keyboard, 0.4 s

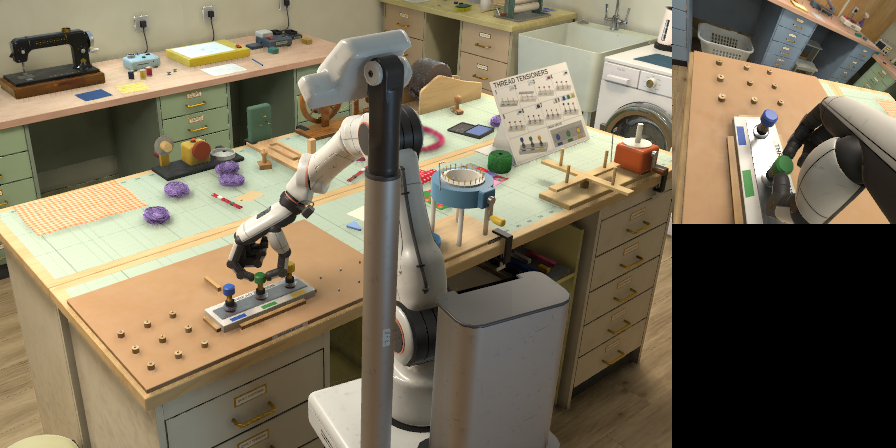R -181 961 1608, 0 99 -13, -100 0 -2, 10, tips 24 44 154, 25 88 156, 9 62 104, -14 57 93, -30 55 84. Base. Camera 1042, 0 45 89, 100 0 0

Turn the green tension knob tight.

> d1 s1 e31 x10 thumb 1 9 -3 index 2 -7 -3 middle 0 0 -6 ring 0 0 -5 little 1 1 -4
